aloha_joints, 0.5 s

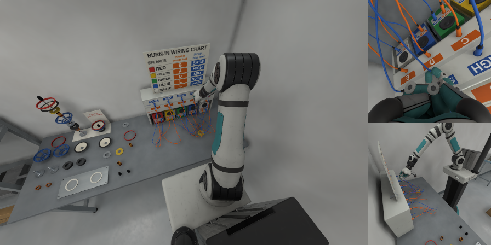R joints 21 30 108 55 15 -69, 681 -178 248, 57 1 -82, 82 -3 57, 29, tips 0 45 54, -14 7 63, 9 8 145, -9 8 145, 15 1 66. Torso joints 780. Base. Camera 12 161 919, 57 -20 -80, -33 -94 0
[0.360, 0.530, 1.886, 0.956, 0.255, -1.210, 0.19, 0.000, 0.045, 0.054, -0.014, 0.007, 0.063, 0.009, 0.008, 0.145, -0.009, 0.008, 0.145, 0.015, 0.001, 0.066, 0.780, 0.000, 0.000, 0.000]

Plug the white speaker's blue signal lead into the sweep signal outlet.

[0.348, 0.560, 1.819, 0.839, 0.271, -1.080, 0.18, 0.000, 0.040, 0.069, 0.006, -0.002, 0.024, 0.006, 0.012, 0.146, -0.006, 0.012, 0.146, -0.005, 0.005, 0.020, 0.780, 0.000, 0.000, 0.000]
